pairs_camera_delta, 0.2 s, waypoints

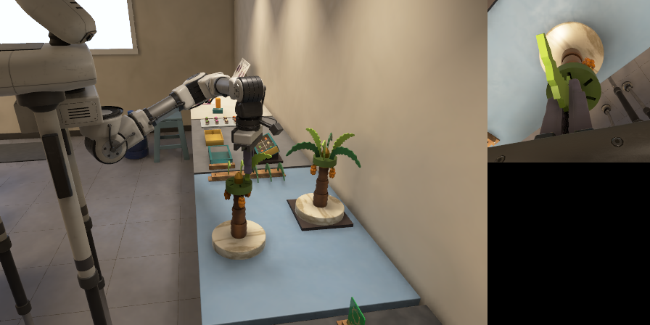R 14 17 958, 0 91 41, -34 39 -86, 3. Base. Camera 674, 0 -91 -41

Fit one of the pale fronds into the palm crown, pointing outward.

position x=+0 y=+6 z=+3 rotation rx=-0.4 ry=+0.9 rz=-0.7 grip=-3 | base forward=+0 left=+0 turn_left=+0.0
